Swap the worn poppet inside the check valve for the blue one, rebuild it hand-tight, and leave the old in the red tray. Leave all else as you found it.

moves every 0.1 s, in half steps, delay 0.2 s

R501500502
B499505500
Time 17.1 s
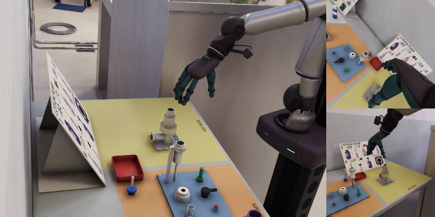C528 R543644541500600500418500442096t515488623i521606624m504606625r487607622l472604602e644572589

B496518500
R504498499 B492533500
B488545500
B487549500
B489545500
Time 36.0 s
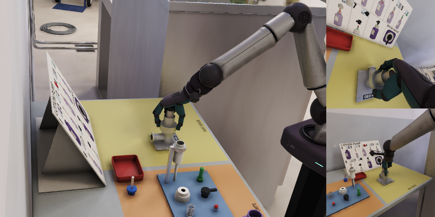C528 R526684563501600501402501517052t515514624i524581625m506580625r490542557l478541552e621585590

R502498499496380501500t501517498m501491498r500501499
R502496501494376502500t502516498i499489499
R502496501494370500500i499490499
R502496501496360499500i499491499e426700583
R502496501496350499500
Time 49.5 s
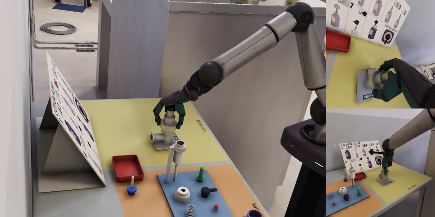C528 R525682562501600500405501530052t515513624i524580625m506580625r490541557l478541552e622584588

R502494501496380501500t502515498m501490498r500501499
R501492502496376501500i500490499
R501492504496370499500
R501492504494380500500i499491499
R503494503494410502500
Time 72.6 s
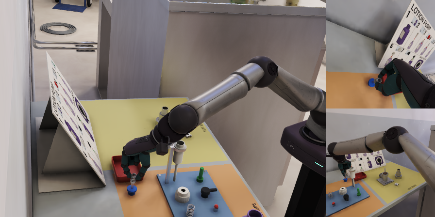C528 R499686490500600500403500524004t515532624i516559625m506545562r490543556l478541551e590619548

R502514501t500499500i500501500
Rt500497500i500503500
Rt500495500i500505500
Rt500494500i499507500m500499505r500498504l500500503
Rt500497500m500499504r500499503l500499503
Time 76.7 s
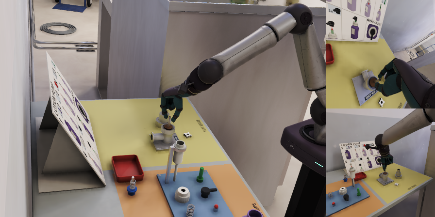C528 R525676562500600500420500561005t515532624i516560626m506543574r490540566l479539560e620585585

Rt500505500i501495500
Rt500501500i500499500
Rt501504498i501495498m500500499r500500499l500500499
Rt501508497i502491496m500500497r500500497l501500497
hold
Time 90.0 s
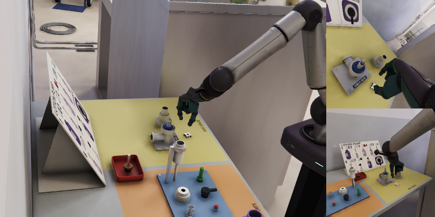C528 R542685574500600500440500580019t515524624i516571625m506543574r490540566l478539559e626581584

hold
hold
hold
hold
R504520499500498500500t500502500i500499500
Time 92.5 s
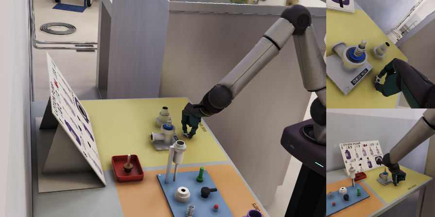C528 R545699576500600501448499586006t515531624i515561626m506544569r490540561l479540555e618586584

Rm500500497r500501497l500501498
R502496501
R502484501500498500500m500500497r500501498l500501498
R500464500500494500500
R497436497500488500500e543476506
R492412494498482501500m500501498r499501499l500501499e556470507
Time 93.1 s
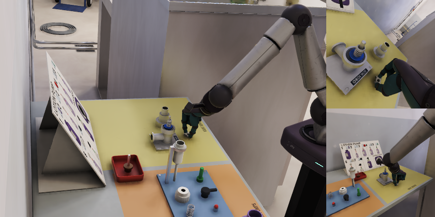C528 R545698577500600501448499585006t515531624i515561626m506544565r490541557l478541552e619585584

R482394487498478501500i501495499e560470506
R469386478500474500500r500501499e552476502
R463402473500476500500t499498502i500501502m500499512r500499510l501497509
R474436480t499499502i499501502
Ri499499502
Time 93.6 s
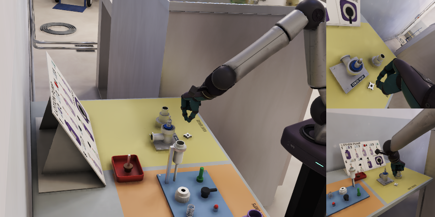C528 R542681574500600500437500578000t516539622i517553624m506545563r490542556l478542551e628580584

Rt500503501i500496500
Rt500505500
Rt500501499
Rt500506498i501493498m500500499r500500499l500500499
R507508504t500502499i500497499
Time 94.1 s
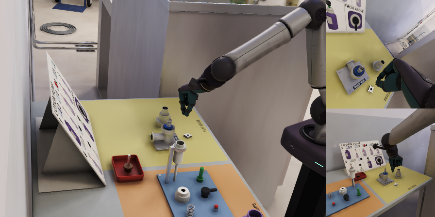C528 R539675572500600500434500575000t515540625i516552626m506544575r490541566l479539560e631579584

R517518508500498500500t500494500i499507501
R524532512t500486500i498518501
R527542513500498500500t500485500i498518500m500500501r500500501l500500501
R524550512500498500500i499515499
R522554510500498500500i500507499
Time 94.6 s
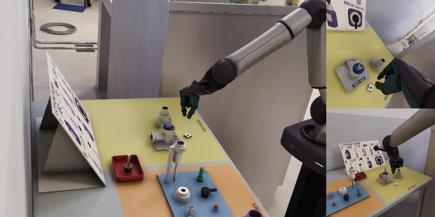C528 R541678573500600500433500574005t515532624i515560627m506544574r490541565l479539559e631579584

R519554509500496500500
R517550508
R512536505
R507520502
hold
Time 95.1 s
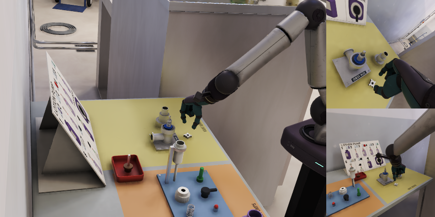C528 R545688575500600500432500573018t515523625i515570626m506544575r490541566l478539560e629580584

hold
hold
R502522501t500501500i500499500
R502542501e469516509
R502554501
R501548502
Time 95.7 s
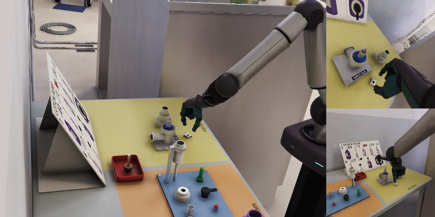C528 R545690575500600500432500573018t515523625i515570626m506544575r490541566l478539560e628581584

R502532501
R502518499
hold
Rt500506500i500494500
hold
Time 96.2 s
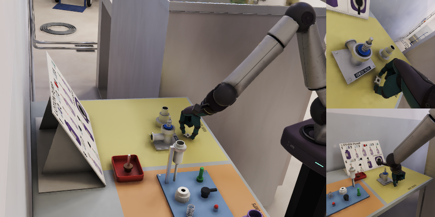C528 R545699575500600500431500573017t515524625i515569626m506544575r490541566l478539560e622584585

R502498501i500494500
Rt500505500i500493500
Rt500504500i500493500
Rt500501499i500497499
Rt500505498i501494497m500500499r500500499l501500499
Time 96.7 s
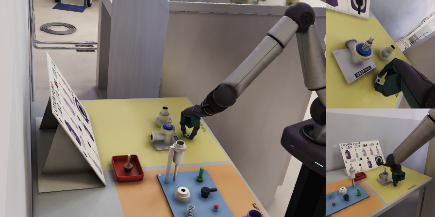C528 R545699575500600500431500573009t515530625i515563626m506544575r490541566l478539560e621584585

Rt501510497i502491496m500500497r500500497l501500497
hold
Rm500500497r500500497
Rt501508498i501494499m500500497r500500497l501500497
Rt501505499i500497500m500500497
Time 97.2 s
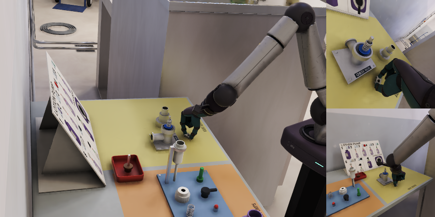C528 R546699575500600500431500573007t515530624i516560625m506544572r490540564l479539558e621584585

Ri500497499m500500497r500500497
Ri500496499m500500497r500501498l500501499
Rm500500498
R502496501
R500478500
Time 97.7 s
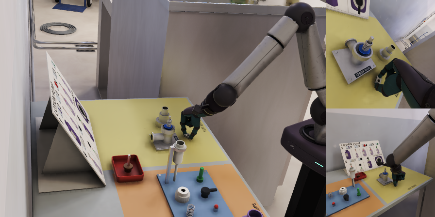C528 R546699575500600500431500573007t515531624i516562626m507544568r490540560l479539555e621584585

R500454500500498500500
R493418496500494500500
R485390490500490500500
R466372476500486500500e554476501
R448370465500484500500
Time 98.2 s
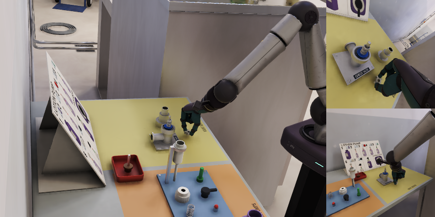C528 R545694575500600500431500572007t515531624i516562626m507544567r490541560l479540554e625582585

R429384454500484500500
R416404445500484500500
R418438446498486501500
R434470457498488501500
R457490473500492500500
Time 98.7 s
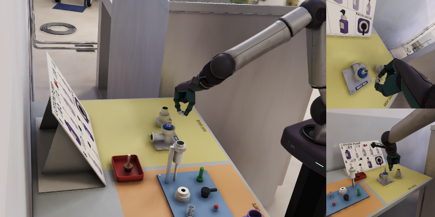C528 R535671568500600501424500565007t515531624i516562626m507544567r490541560l479540554e630580585

hold
hold
hold
hold
R501512502
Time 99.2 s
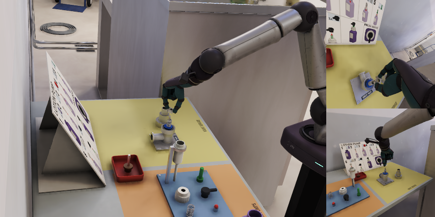C528 R525667563501600500421500561007t515531624i516562626m507544567r490541560l479540554e623583584

R500524500e490508507
R500528500
R502526499
R502520501
R502518501
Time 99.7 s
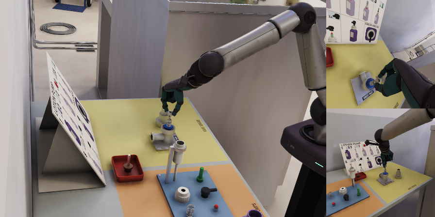C528 R525670562500600500421500561007t515531624i516562626m507544567r490541560l479540554e622584585

R502518499
R502518499t500503499i500496499m500500501
Rt500501500i500499500m500500501
Rt500499500i500501500m500500499
Rt500497500i500503500m500500499
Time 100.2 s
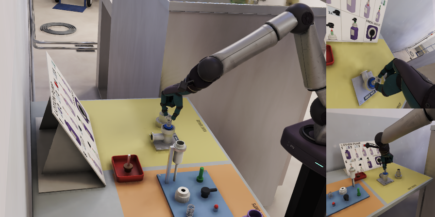C528 R525674562500600500421500561008t515530624i515562626m507544568r490541560l479540554e620585585

Rt500495500i500505500
Rt500493500i500508500m500500502r500500502l500500502
Rt500496500i500506500m500501503r500498503l500500503
Rm499501504r500498503
Rr500499503
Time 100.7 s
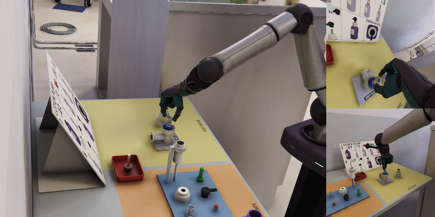C528 R525675562500600500421500561017t515524625i515569626m507544568r490541561l479540555e620585585

Ri499499499m500500502l500500502
R502496501t500495500i499504499m500500502
R502482501t500486500i500514500r500500502
R502466501t500486500m500500502r500501502
R502454501l500499501
R502452501m500499502
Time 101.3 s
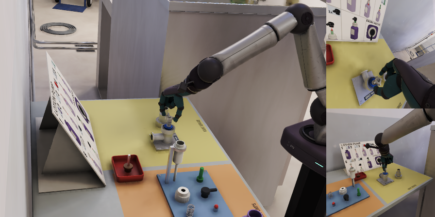C528 R525674562500600500421500561026t515519625i515575625m506545572r490540565l478540559e620585585

R502464501
hold
hold
hold
hold
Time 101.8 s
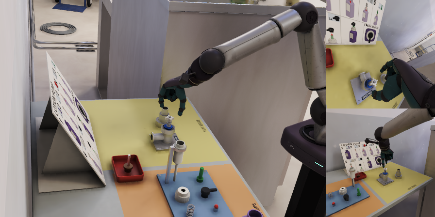C528 R525667562500600500421500561040t515509624i515584626m506544574r490540566l478539560e623583584

hold
Rt500498500i501503500m500500504
Rt500491501i503510501m499503522
Rt500484500i505514500m499525542
Rt500482498i506517498m500549544
Rt500487498i506512498m501558529
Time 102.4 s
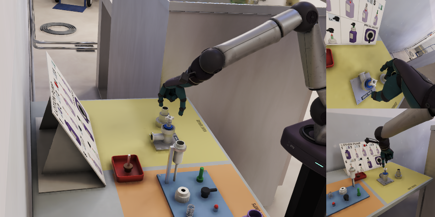C528 R525667562500600500421500561049t515504625i517591627m506544588r490540566l478539560e623583584

Rm501537509
Rm501520501
hold
R501498504t500505501i500492501m500493500
R500500523498504501500t500516501i500485501m500489499
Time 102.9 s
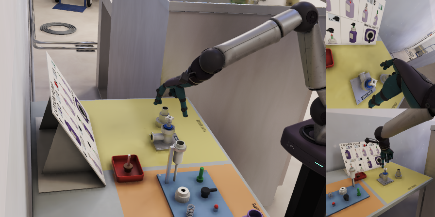C528 R525667562500600500421500561096t515488623i524606624m506603625r490540566l478539560e623583584

R497504547498508501500i500486501m500489500
R494512581500514500500t500513500i500489500m500488500e501504525
R491522609500518500500t500511500i500490500m500488500e497506532
R491532623500518500500t500505500i500497500m500496500r500500499l501500499e494510537
R492538625500518500500t500505500i500497500m500497500l501500500e491512534
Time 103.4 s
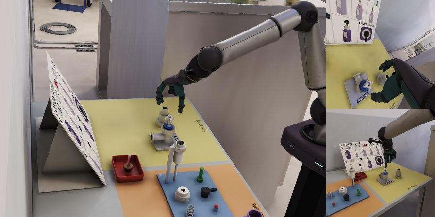C528 R525668570500600500423500564069t515505624i524589626m506589625r490540566l478539560e624583586

R493538606500518500500t500503500m500499500e487514529
R494532581501518502500t500507500i500496500m500495500r500500498l500500499
R497520549t500501500i500499500m500499500r500500501l500500501
R501510527t500505500i500497500m500497500r500500499l500500499
Rt500497500i500499500m500499500r500500501l500500501
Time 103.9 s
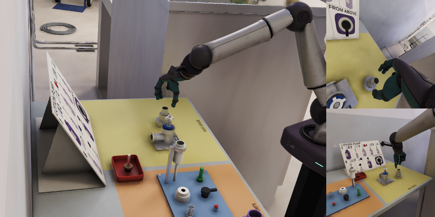C528 R523675591500600500432500573055t515513624i524583626m506583625r490540565l479539559e622585592

Rm500499500
Rm500501500
R502498499
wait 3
R502498499
hold
hold
R504514499t500504500i500498500m500498500
R504534499t501516498i499492499m500492498r500500498l500500498
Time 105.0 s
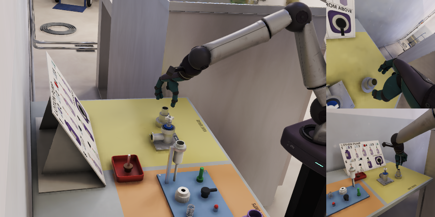C528 R523676593500600500433500575056t515511624i524582626m506583625r490540566l479539560e621586593

R504560499t501506500i500497500m500497500r499500500l501500500
R502578499t501518497i499490499m500491498r500500498l500501498
R502576499t500494501i500502500m500501501r500500501l500500501e464524504
R502562499e471522506
R502540501500500500500e481514505
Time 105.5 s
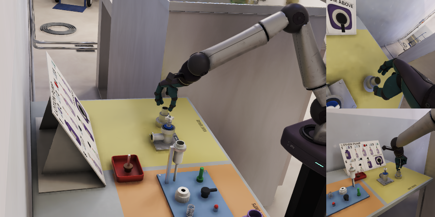C528 R523681593500600500433500575041t515521624i523577625m506578625r490540565l479539559e618587592

hold
hold
R502500499t500507500i500494500m500494500
Rt500513500i500488500m500488500
Rm500488500
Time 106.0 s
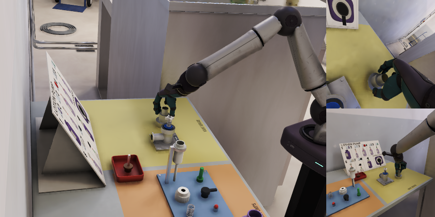C528 R523691593500600500433500575047t515516624i523578625m506578625r490540566l478539560e614590593

Rt500504499i500499500m500498499
Rt501519494i499494498m500493496r500500498l501500498
Rt503535486i498486495m499485493r500500497
Rt505541482i498480494m499480492l501500497
Ri498480494r500500497l501500497
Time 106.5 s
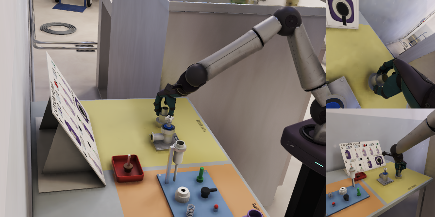C528 R523692593500600500433500575032t515524624i523571625m506571625r490540566l479539559e614590593

Rt504540482i498478493m500478491r500500497
Rl501500498
Rr500500497l500500498
hold
Rt504540482r500501497l500500498
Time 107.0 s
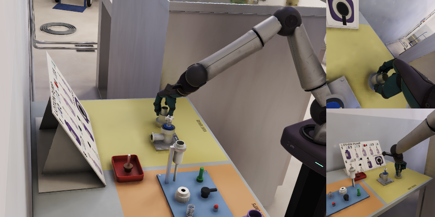C528 R523692593500600500433500575029t516526624i524570625m506571625r490540561l479539555e614590593

R502494499t504539483i497480494m499479492l500501498
R502482499500498500500
R502466499500496500500t504538483m499480492r499501498
R504452499500484500500t504537484l500501499
R503444497500472500500i497481494m500481492r499501499
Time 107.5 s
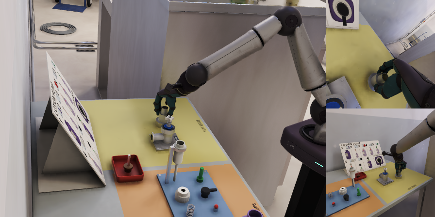C528 R523691593500600500433500574029t515526624i524570625m506571625r491541558l479540552e615590593

R504434491500462500500r500502499l500501499
R504426484500456500500t504536485m500481493l500501499
R504420476500452500500e552478523
R506420469501450502500e551482525
R506422461501448502500
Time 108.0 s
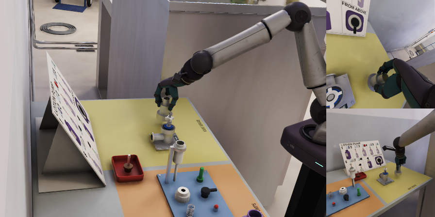C528 R523679591501600500419500559030t515526624i523570625m506571625r490543556l478541551e622586595

R508426454501448502500
R507430446500446500500
R509436443500446500500
R507440438498446501500
R508446433498448501500
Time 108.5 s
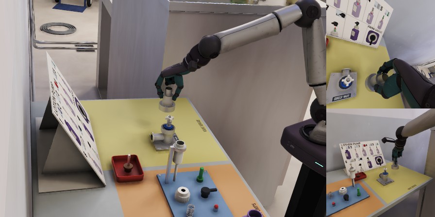C528 R524665583500600501404500527030t516526624i523570625m505570625r490543556l478542550e631583599

R509456429498448501500
R510466424500450500500e491518536
R509488431500452500500e482524538
R508508440500456500500
R505526459498464501500t503535485
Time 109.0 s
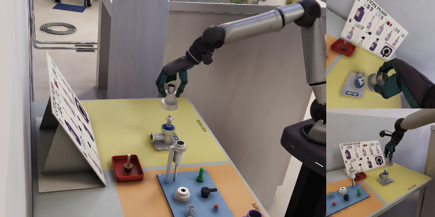C528 R525657569500600500400500493030t516526624i523570625m505570625r490543556l478542550e633584604

R504536476498476501500
R504528491498486501500
hold
R504504499
hold
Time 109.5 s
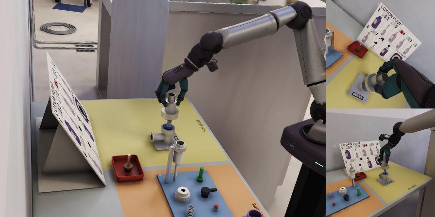C528 R525662562500600500404500473030t516526624i523570625m505570625r490543556l478542550e629589610

hold
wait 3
R502498501
R504504501
R505508503500494500500t502536485
R504510501500484500500
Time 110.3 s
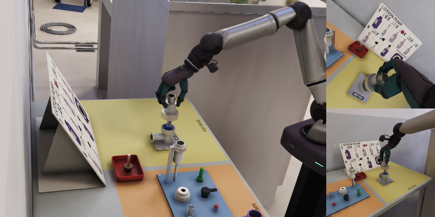C528 R525663562500600500404500472030t516526624i523570625m505570625r490543556l478542550e628589611

R504510501500476500500
R502508501500470500500
R502508501500466500500
R502508501500464500500
R502510499500464500500
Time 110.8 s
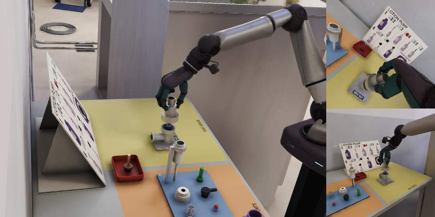C528 R526665563500600500408500461030t515526624i523570625m505571625r490543556l478542550e627593615

R502512499500464500500t503535486
R502512499501466502500e475556543
R502512501498466501500e476558540
R502512499498466501500e475556536
R502512499498464501500e473554530
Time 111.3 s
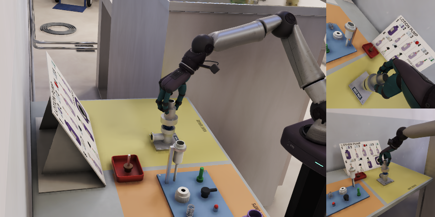C528 R526668563500600500420500440030t515526624i523570625m505571625r490543556l478542550e622602624

R502512499500464500500e472552525
R504512499500464500500
R502512499500464500500
R504512499500464500500
R502512499500466500500
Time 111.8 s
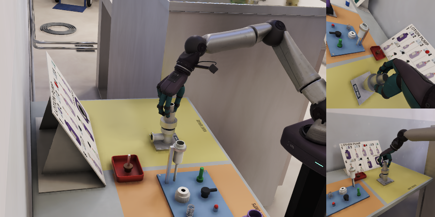C528 R526671563500600500437500422030t515526624i523570625m505571625r490543556l478542550e617613630

R502512499500466500500
R502510499500466500500
R502510499500464500500
R504510499500464500500
R504508499500464500500
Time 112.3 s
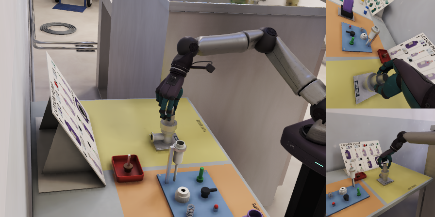C528 R525673563500600500455500411030t515526624i523570625m505570625r490543556l478542550e612621632

R502506499500464500500
R502504499500466500500
R502504499500470500500e474532491
hold
hold
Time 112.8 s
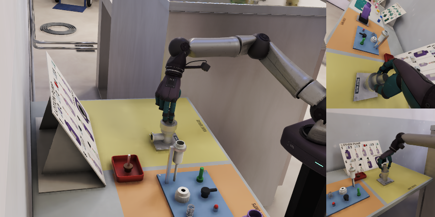C528 R525676563501600500480500402030t515526624i523570625m505570625r490543556l478542550e606627630

R503498497501496502500
hold
hold
hold
R502500499t502520494i499490497m500490496
Rt500502500i500499500m500499500
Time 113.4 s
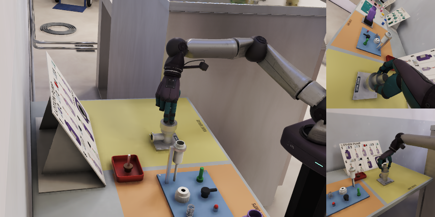C528 R526676563500600500486500401030t515525624i523570625m505570625r490543556l478542550e604630630

Rt500498500i500502500m500502500
Rt500497500i500504500m500504500
Rt500490499i500510500m500509500r500499502l500499501
Rt500488499i500511500m500510500r500498504l500499503
Rt500492500i500506500m501505500r500497505l501498506
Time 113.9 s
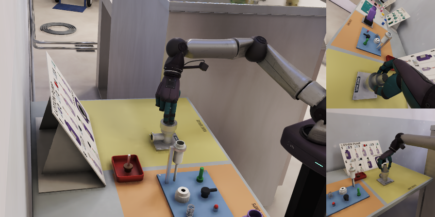C528 R525676563500600500486500401036t515522624i523573625m505573625r490543556l478542550e604630630

R504498499t500498500i500501500r500499506l500500504
R504500499500492500500t500495501i500504501m501505500l500500502
R504504499500478500500i500505500r500500504l500500502
R502510499500464500500t500496500m500505500r500500502
R502518499500454500500r500500502
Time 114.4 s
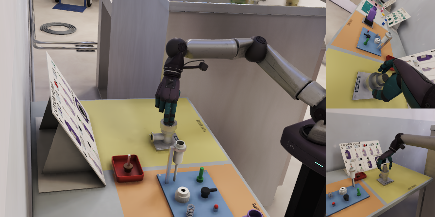C528 R526676563500600500488500401057t515511624i524583626m507582625r490541563l478540556e604630630

R502524499500448500500r500500502l500500502
R501528498500448500500
R501526498500454500500t500506500i500494500m500495500l501499502
hold
R504508499m500495500
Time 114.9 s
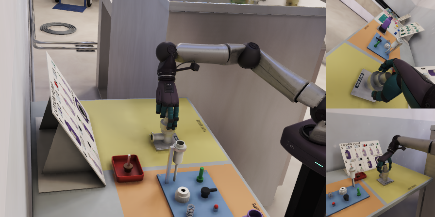C528 R525680563500600500519500402062t515508624i523586625m506585625r490540566l478540559e598636625

Rt500505500
Rt501522497i499490499m500491498r500500497l500501498
Rt503537491i499482497m499484495l501500497
R502500499500522500500t503539490i499481497m499483495r500500497
R502500499500568500500t503536491r500500497l501500498e550476552
